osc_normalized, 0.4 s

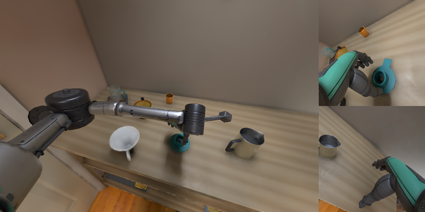R 364 -432 232, 0 0 -100, 100 0 0, 96, tips 15 -12 123, 21 106 124, 4 106 125, -13 107 122, -28 104 102. L 455 28 77, 1 0 -100, -92 -39 0, 74, tips 15 -3 125, 21 -91 126, 4 -91 125, -13 -92 122, -28 -94 108. Base. Head 15 33. Camera 144 24 479, 73 23 -64, 26 -96 -4

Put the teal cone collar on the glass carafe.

[0.000, 0.000, 0.000, 0.000, 0.000, 0.000, -1.00, 0.000, 0.000, 0.000, 0.000, 0.000, 0.000, 0.000, 0.000, 0.000, 0.000, 0.000, 0.000, 0.000, 0.000, 0.000, 0.004, -0.001, -0.130, 0.000, 0.000, 0.000, -0.36, -0.001, -0.029, 0.000, 0.000, 0.024, 0.000, 0.000, 0.032, 0.000, 0.000, 0.027, 0.000, 0.006, 0.025, 0.011, 0.000, 0.000, 0.000, 0.000, 0.000]
